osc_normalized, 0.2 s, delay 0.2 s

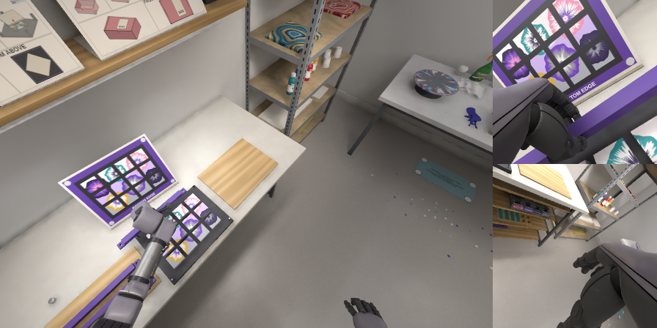R 214 -319 182, 0 -16 -99, 98 18 -3, 96, tips 15 -12 123, 26 105 124, 5 106 125, -16 106 122, -40 102 103. L 427 465 86, 1 1 -100, -48 -88 -1, 18, tips 14 -30 124, 22 -63 125, 5 -63 125, -12 -43 56, -28 -40 51. Base. Camera 228 14 956, 52 11 -85, 21 -98 0

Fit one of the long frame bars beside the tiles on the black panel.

[0.000, 0.000, 0.000, 0.000, 0.000, 0.000, -1.00, 0.000, 0.000, 0.000, 0.000, 0.000, 0.000, 0.000, 0.000, 0.000, 0.000, 0.000, 0.000, 0.000, 0.000, 0.000, 0.075, -0.035, -0.008, 0.002, -0.009, 0.000, 0.93, 0.007, 0.000, 0.000, 0.000, 0.000, 0.000, 0.000, 0.000, 0.000, 0.000, 0.000, 0.000, 0.000, 0.000, 0.000, 0.000, 0.000, 0.000]
